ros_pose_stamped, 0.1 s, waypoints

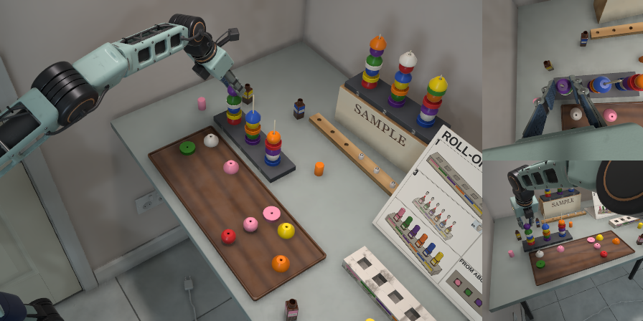R 841 157 150, 49 5 -87, 11 -99 0, 35. Camera 197 -749 1091, 39 53 -75, 80 -60 -1
pose: {position: {x: 0.8415, y: 0.1568, z: 0.1502}, orientation: {x: -0.966, y: -0.056, z: -0.254, w: 0.012}}
gripper: {position: 0.0345}

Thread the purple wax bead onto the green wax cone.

pose: {position: {x: 0.8414, y: 0.1568, z: 0.1472}, orientation: {x: -0.965, y: -0.058, z: -0.255, w: 0.013}}
gripper: {position: 0.0447}
